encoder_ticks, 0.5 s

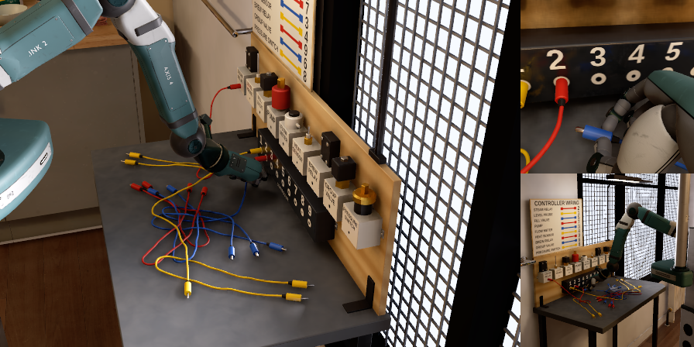R joints -38 55 109 -30 56, 502 398 26, -5 60 -80, 99 -6 -11, 1, tips 18 34 106, 20 56 108, 7 45 62. Torso joints 732. Base. Camera 722 -908 808, -12 86 -50, 99 14 0
1610,2678,3292,1704,2691,1,18,34,106,20,56,108,7,45,62,732,0,0,2048

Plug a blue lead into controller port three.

1612,2655,3259,1860,2963,0,19,43,102,21,48,104,7,45,63,732,0,0,2048
